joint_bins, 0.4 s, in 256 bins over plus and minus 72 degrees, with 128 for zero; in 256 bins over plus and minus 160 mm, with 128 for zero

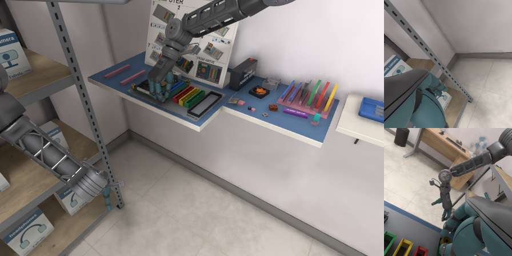R joints 58 29 -104 87 103 -60 -97, 324 -58 911, 0 -1 -100, -83 56 0, 8, tips 14 35 124, 23 58 125, 6 58 124, -10 40 64. L joints -9 7 -83 44 -48 -63 145, 76 111 632, -1 0 -100, -88 -48 1, 96, tips 15 12 123, 21 -106 124, 4 -106 125, -13 -107 122. Torso joints 577. Camera -371 -267 1364, 76 11 -64, 15 -99 0

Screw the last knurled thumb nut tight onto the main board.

126 138 128 139 119 152 162 39 127 114 131 129 135 129 128 135 130 128 128 130 128 128 128 129 128 128 128 255 128 128 128 128 128 128 128 128 128 128 128 128 128
